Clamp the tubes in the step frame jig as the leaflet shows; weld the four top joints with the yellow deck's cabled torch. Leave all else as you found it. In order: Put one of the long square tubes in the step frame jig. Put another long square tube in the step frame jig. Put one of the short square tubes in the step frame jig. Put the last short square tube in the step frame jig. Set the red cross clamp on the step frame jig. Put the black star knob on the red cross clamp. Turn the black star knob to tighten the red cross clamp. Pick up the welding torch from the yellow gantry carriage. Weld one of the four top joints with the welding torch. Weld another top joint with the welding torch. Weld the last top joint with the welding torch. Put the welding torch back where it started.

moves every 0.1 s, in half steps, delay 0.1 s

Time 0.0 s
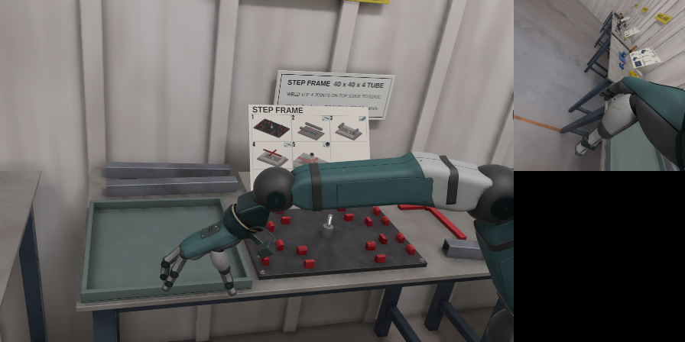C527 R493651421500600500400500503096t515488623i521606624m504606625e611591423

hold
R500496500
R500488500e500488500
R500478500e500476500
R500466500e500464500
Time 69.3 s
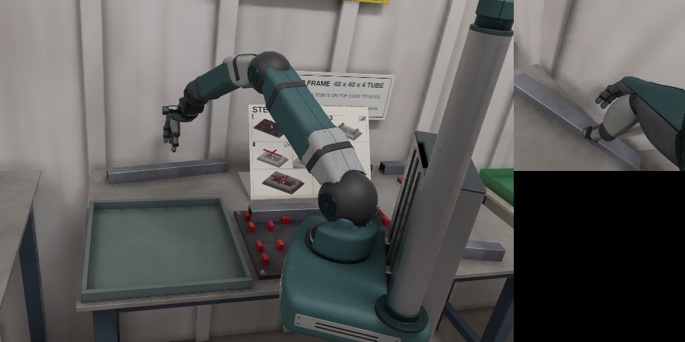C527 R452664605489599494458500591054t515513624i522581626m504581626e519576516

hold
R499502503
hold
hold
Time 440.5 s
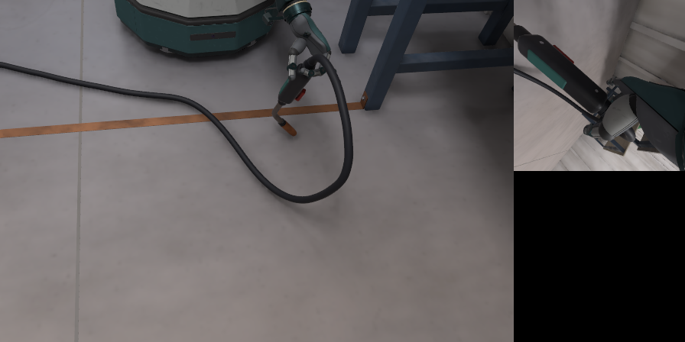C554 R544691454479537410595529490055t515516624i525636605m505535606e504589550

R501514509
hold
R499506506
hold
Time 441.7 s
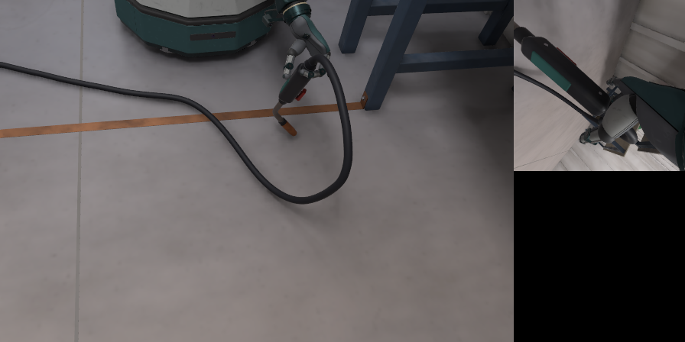C554 R544692455479537410595529490068t515502625i525636605m505535606e504589550

hold
hold
R501508504500500500500
R501512504
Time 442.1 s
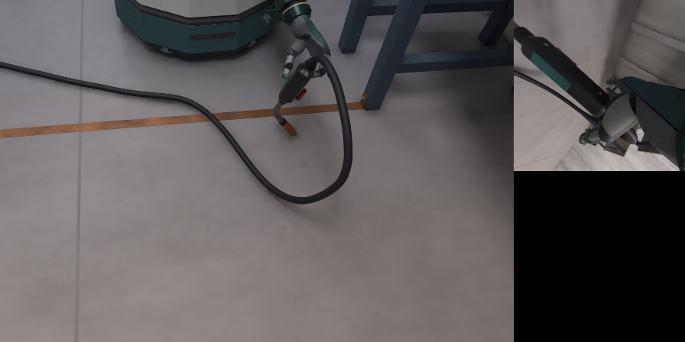C554 R544692455479537410595529490068t515502625i525636605m505535606e504590550

R502516506498498501500
R501516509
R500518510498498501500
R500522510
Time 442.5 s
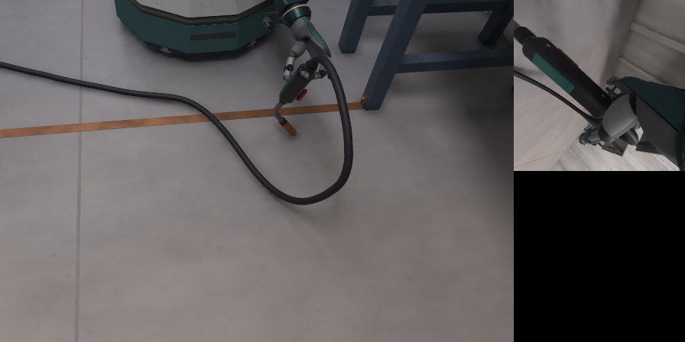C554 R545693455480536409595528490068t515502625i525636605m505534606e505591549

R501524512
R498500501500500500500
R494500502502500503500
hold
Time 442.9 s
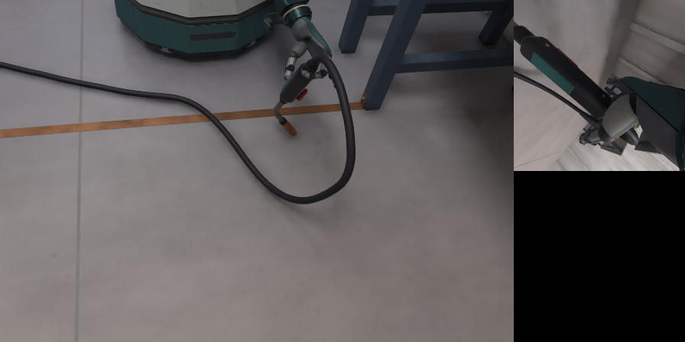C554 R545693455480536409595529490068t515502625i525636605m505535606e505591549

hold
hold
hold
R496504505i499495505
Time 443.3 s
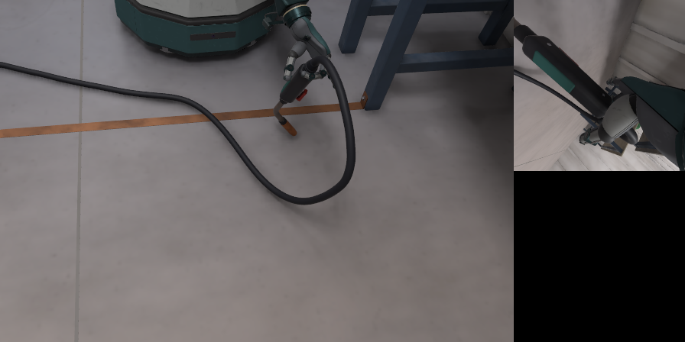C554 R545693454480535409595529490069t515502625i525636605m505535606e505591549

Ri498495505
Ri498488509
Ri499487509
Ri501486508
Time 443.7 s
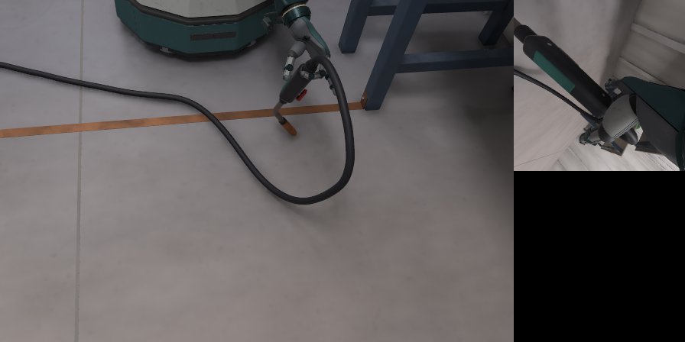C554 R544693455480535409595529490062t515502625i523622616m505535606e505591549

Ri504485507
Ri504485506
Ri502485505
Ri500485504
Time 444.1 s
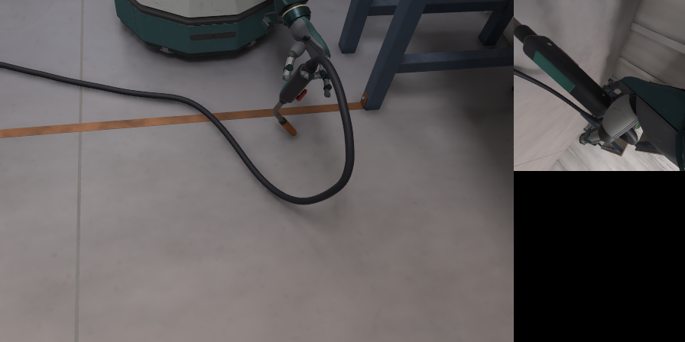C554 R544693455479535409595529490053t515502625i527605623m505535606e505591549

Rt500501500i499485503
Ri498485502
Ri498485501
Ri495496499
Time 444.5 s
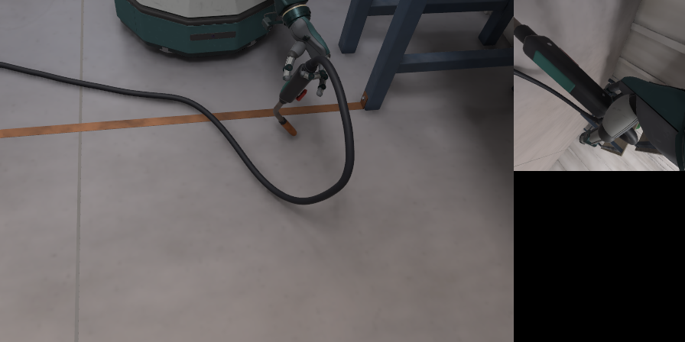C554 R544693455479535409595529490042t515503624i525585627m505535606e505591549

Ri496485499
Ri499493501
Ri501485498
Ri501485497
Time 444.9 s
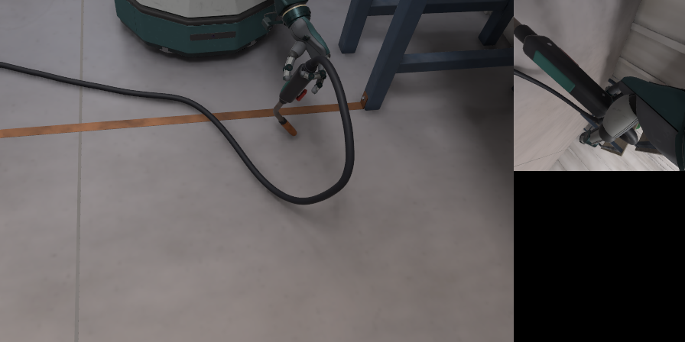C554 R544693455479535409595529490036t515503624i522572626m505535606e505591549

Ri500485497
Ri499486495
Ri498486494
Ri498486494
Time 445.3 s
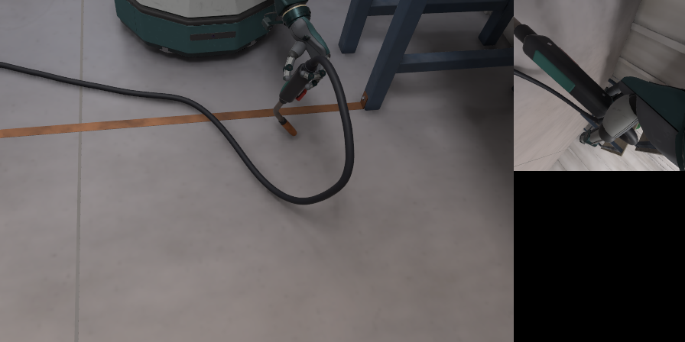C554 R544693455479535409595529490025t515503625i522553620m505534605e505591549

Ri498487493
Ri499487493
Ri499488492m501497497
Ri500489492m501496495
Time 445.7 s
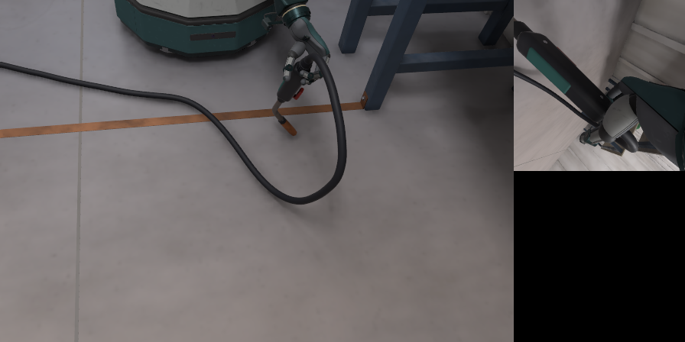C554 R544693455480535409595529490018t515503625i520540614m506532603e505591549

hold
Rt501499500m500501505
Rt501498500m499510510
Rt501499500m499510510
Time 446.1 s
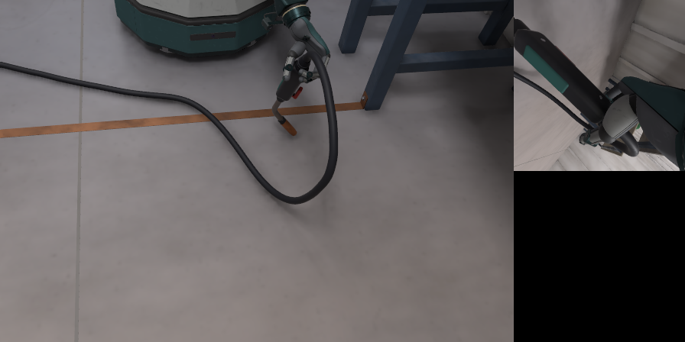C554 R544693455480535409595529490020t515501624i520539612m506534607e505591549

Rt500501501m499511510
Rt500504501m499512509
Rt499506501m499512508
Rt499505501m499510506
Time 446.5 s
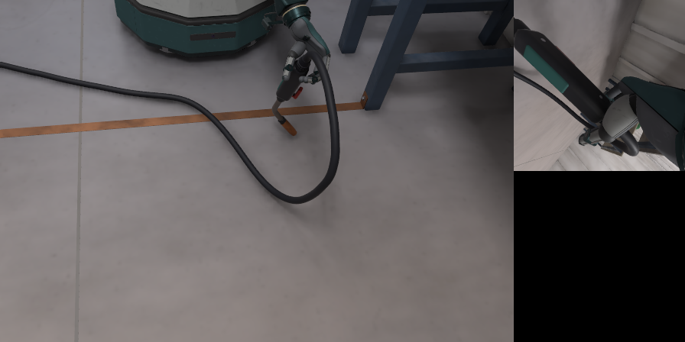C554 R544693455480535409595529490028t515502625i520539612m504551620e505591549

Rt499504501m500506505
hold
hold
Rt502495499i500503504m500507502
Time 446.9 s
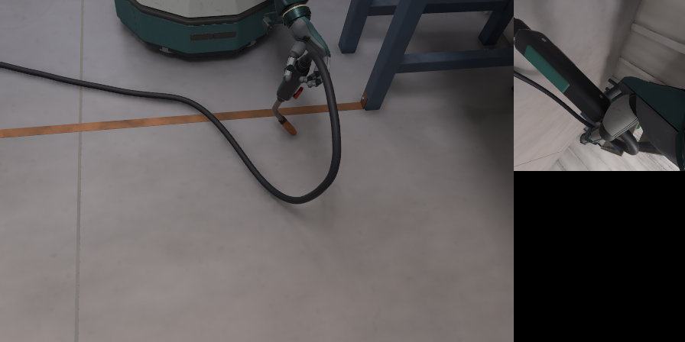C554 R544693455480535409595529490030t513503625i520540613m504556624e505591549

Rt504495499m500507501
Rt505495499i500503504
Rt502498499i501502503
Rt498500499i501500500
